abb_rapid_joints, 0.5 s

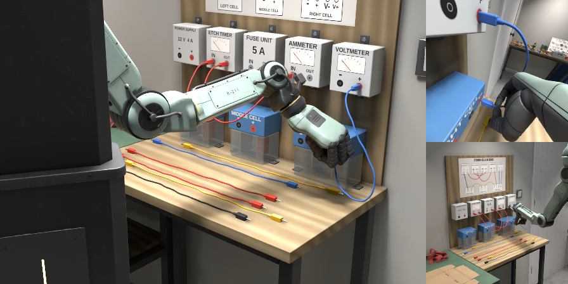R joints 71 26 74 -33 -73 86, 211 -676 89, 20 -31 -93, -85 -53 0, 0, tips 22 45 129, 25 63 131, 8 52 89, -13 48 79. Torso joints 757. Base. Camera -955 -41 592, 91 -26 -33, -27 -96 0
MoveAbsJ [71.0,25.8,74.3,-32.7,-73.2,86.4], vmax, fine, tool0;
g_MoveTo 0.0;
Set_thumb [22.4,44.8,128.8];
Set_index [25.3,63.1,130.7];
Set_middle [7.9,52.1,88.8];
Set_ring [-13.3,48.5,78.9];
Set_torso [757.5];
Set_base [0.0,0.0,0.0];

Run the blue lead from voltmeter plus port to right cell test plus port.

MoveAbsJ [70.9,26.5,73.0,-32.9,-72.9,86.8], vmax, fine, tool0;
g_MoveTo 0.1;
Set_thumb [26.6,74.0,110.7];
Set_index [31.0,37.8,110.9];
Set_middle [8.0,51.9,80.6];
Set_ring [-13.3,48.5,72.9];
